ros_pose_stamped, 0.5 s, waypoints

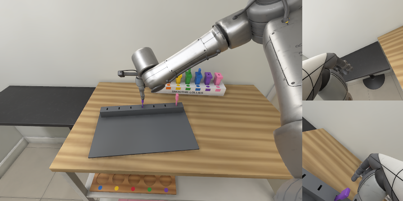R 680 -159 942, 0 0 -100, 97 -23 0, 32, tips 13 17 134, 16 83 136, 7 47 80, -11 43 71. L 561 354 1128, 0 0 -100, -100 0 0, 104, tips 9 10 133, 25 -112 135, 7 -113 135, -11 -113 131. Base. Head -18 39. Camera 136 -25 1350, 73 -24 -63, -31 -95 0
right_pose: {position: {x: 0.6802, y: -0.1585, z: 0.9420}, orientation: {x: 0.784, y: 0.620, z: 0.000, w: 0.002}}
right_gripper: {position: 0.0319}
right_thumb: {thumb_x: 0.0131, thumb_y: 0.0170, thumb_z: 0.1339}
right_index: {index_x: 0.0162, index_y: 0.0828, index_z: 0.1357}
right_middle: {middle_x: 0.0067, middle_y: 0.0473, middle_z: 0.0804}
right_ring: {ring_x: -0.0107, ring_y: 0.0433, ring_z: 0.0710}
left_pose: {position: {x: 0.5608, y: 0.3538, z: 1.1275}, orientation: {x: 0.707, y: -0.707, z: 0.000, w: 0.001}}
left_gripper: {position: 0.1037}
left_thumb: {thumb_x: 0.0088, thumb_y: 0.0099, thumb_z: 0.1331}
left_index: {index_x: 0.0249, index_y: -0.1125, index_z: 0.1348}
left_middle: {middle_x: 0.0065, middle_y: -0.1125, middle_z: 0.1353}
left_ring: {ring_x: -0.0114, ring_y: -0.1131, ring_z: 0.1313}
base: {forward: 0.0000, left: 0.0000, turn_left: 0.000}
head: {pan: -0.319, tilt: 0.683}

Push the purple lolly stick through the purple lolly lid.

right_pose: {position: {x: 0.6810, y: -0.1600, z: 0.9068}, orientation: {x: 0.785, y: 0.620, z: 0.000, w: 0.001}}
right_gripper: {position: 0.0052}
right_thumb: {thumb_x: 0.0165, thumb_y: 0.0350, thumb_z: 0.1340}
right_index: {index_x: 0.0173, index_y: 0.0617, index_z: 0.1356}
right_middle: {middle_x: 0.0067, middle_y: 0.0474, middle_z: 0.0805}
right_ring: {ring_x: -0.0107, ring_y: 0.0433, ring_z: 0.0711}
left_pose: {position: {x: 0.5613, y: 0.3535, z: 1.1273}, orientation: {x: 0.707, y: -0.707, z: -0.001, w: 0.000}}
base: {forward: 0.0000, left: -0.0001, turn_left: 0.000}
head: {pan: -0.316, tilt: 0.684}
